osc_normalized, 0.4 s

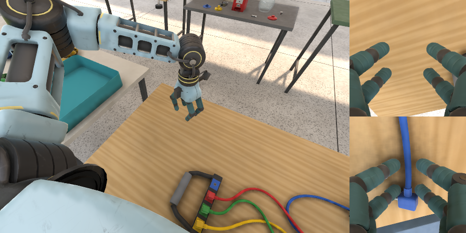R 462 -434 19, 20 -2 -98, 98 -9 20, 18, tips 19 -16 131, 19 18 131, -19 17 131, -19 -17 131. L 453 188 162, 0 0 -100, -36 -93 0, 43, tips 18 30 131, 19 -29 131, -19 -30 131, -19 29 131. Base. Camera 118 37 591, 53 31 -79, 51 -86 0

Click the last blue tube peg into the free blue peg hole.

[-0.007, -0.028, -0.010, 0.000, 0.000, 0.000, 1.00, 0.000, 0.040, -0.001, 0.000, -0.036, 0.000, 0.000, -0.041, 0.000, 0.000, 0.038, -0.001, 0.000, 0.000, 0.000, 0.000, 0.000, 0.000, 0.23, 0.000, 0.000, 0.000, 0.000, 0.000, 0.000, 0.000, 0.000, 0.000, 0.000, 0.000, 0.000, 0.000, 0.000, 0.000]
